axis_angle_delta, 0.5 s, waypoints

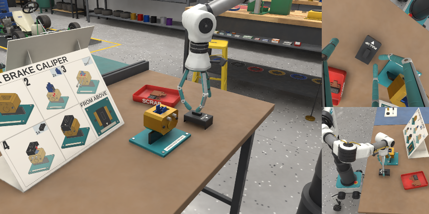R 456 -224 79, -1 0 -100, 4 100 0, 86, tips 0 -114 192, 15 8 200, -15 9 200. Base. Camera 74 613 527, 48 -76 -44, -84 -54 2

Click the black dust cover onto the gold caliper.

position: 0.0 -0.3 -0.7; rotation: -0.09 -0.30 -0.95 1.4; gripper: 8.6; thumb: 0.0 0.7 0.3; index: 0.5 0.3 0.0; middle: -0.5 0.3 0.0
base: 0.0 0.0 0.0
